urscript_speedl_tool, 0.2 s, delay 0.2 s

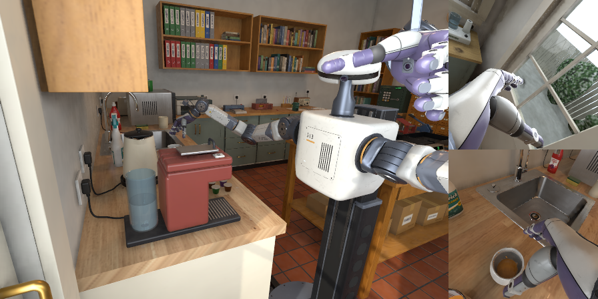R -256 346 1332, -28 91 -30, -74 0 68, 96, tips 15 -12 123, 21 105 125, 4 106 125, -13 107 122, -28 104 102. L 155 -9 269, -93 25 -28, -30 -4 95, 96, tips 15 12 123, 21 -106 124, 4 -106 125, -13 -107 122, -28 -104 102. Base. Camera 478, 1 31 95, 100 -3 0

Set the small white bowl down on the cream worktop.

speedl(in_tool([0.013, 0.000, -0.043, 0.00, 0.00, 0.00]), a=5) # right
rq_move(0) # right
set_thumb([0.000, 0.000, 0.000]) # right
set_index([0.000, 0.000, 0.000]) # right
set_middle([0.000, 0.000, 0.000]) # right
set_ring([0.000, 0.000, 0.000]) # right
set_little([0.000, 0.000, 0.000]) # right
speedl(in_tool([0.000, 0.000, 0.000, 0.00, 0.00, 0.00]), a=5) # left
rq_move(0) # left
set_thumb([0.000, 0.000, 0.000]) # left
set_index([0.000, 0.000, 0.000]) # left
set_middle([0.000, 0.000, 0.000]) # left
set_ring([0.000, 0.000, 0.000]) # left
set_little([0.000, 0.000, 0.000]) # left
set_base([0.000, 0.000, 0.00])
